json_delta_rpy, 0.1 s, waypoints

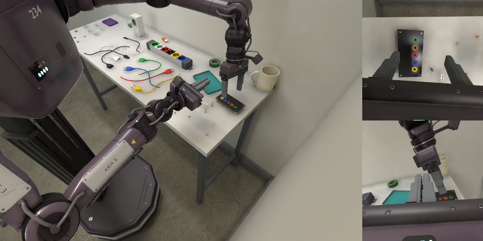R 518 173 992, 63 77 -5, 76 -63 -13, 2. L 626 238 900, 6 -25 -97, -69 -71 14, 80. Camera 523 -361 1416, -12 63 -77, 99 13 -5

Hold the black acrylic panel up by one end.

{"right": {"position": {"x": -4.0, "y": -7.3, "z": -0.6}, "rotation": {"roll": -4.7, "pitch": -9.7, "yaw": -0.5}, "grip": 0.03}, "left": {"position": {"x": 33.8, "y": -9.1, "z": -38.3}, "rotation": {"roll": 13.0, "pitch": 3.3, "yaw": 1.4}}}
